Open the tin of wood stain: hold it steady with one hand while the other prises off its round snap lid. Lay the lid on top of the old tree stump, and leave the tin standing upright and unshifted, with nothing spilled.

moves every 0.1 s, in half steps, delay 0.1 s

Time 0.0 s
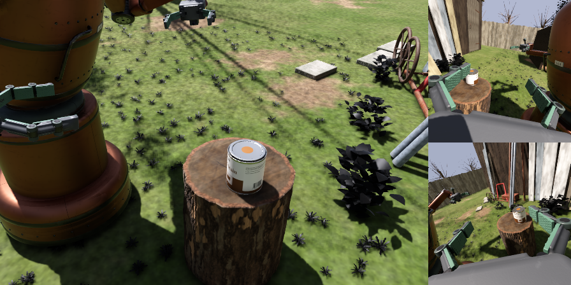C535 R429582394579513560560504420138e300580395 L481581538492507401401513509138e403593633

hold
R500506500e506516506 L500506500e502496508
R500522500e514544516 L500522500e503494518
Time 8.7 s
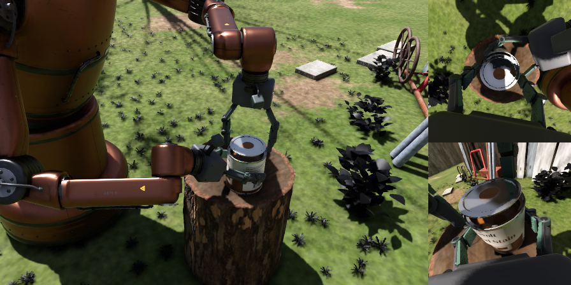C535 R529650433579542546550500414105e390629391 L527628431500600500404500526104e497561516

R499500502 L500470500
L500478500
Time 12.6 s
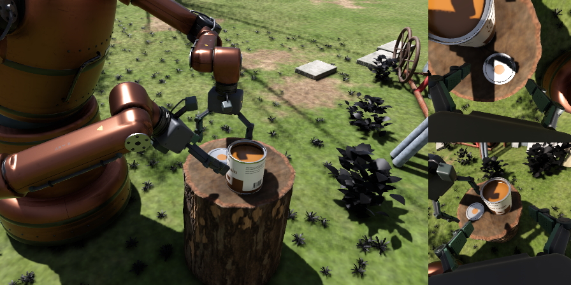C535 R502629417561571535550500413138e383608365 L511650462497599488404501526138e494593555

L507400530454500513500
L511404540454500513500
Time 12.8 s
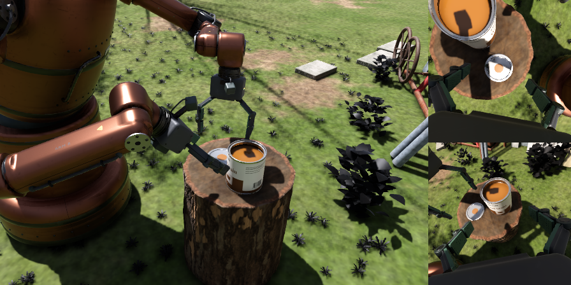C535 R502629417561571535550500413138e383608366 L512642463494597476404501526138e495591563

L511416542459500512500
L511430542465500511500
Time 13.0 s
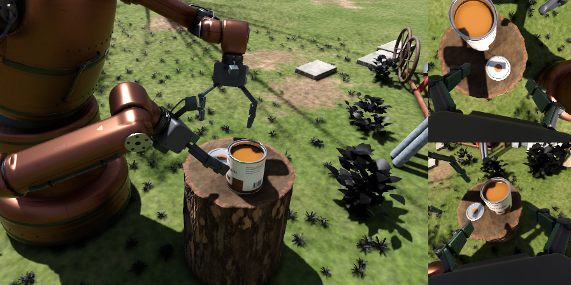C535 R502629417561571535550500413138e383608365 L513634467491592463403501526138e494591573

L508448536471500508500
L508462529479500508500
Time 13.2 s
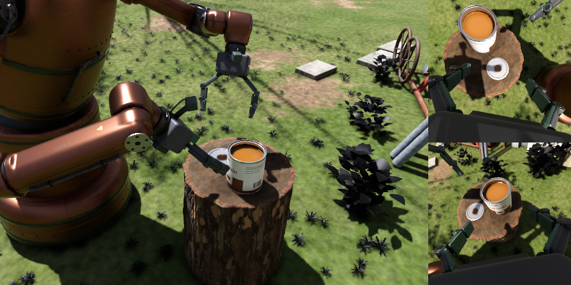C535 R502629417561571535550500413138e383608366 L514628470488588454403501526138e492591580

L505478518
L502490508493500503500
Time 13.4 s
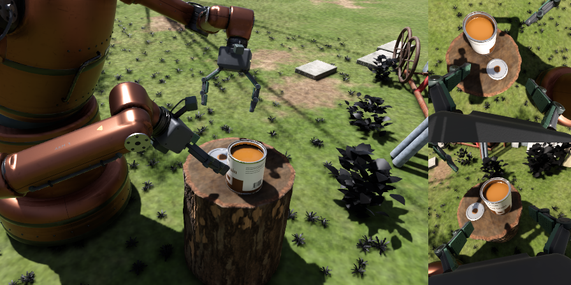C535 R502629417561571535550500413138e383608366 L514625472487585449403500526138e490591586

hold
L499500502
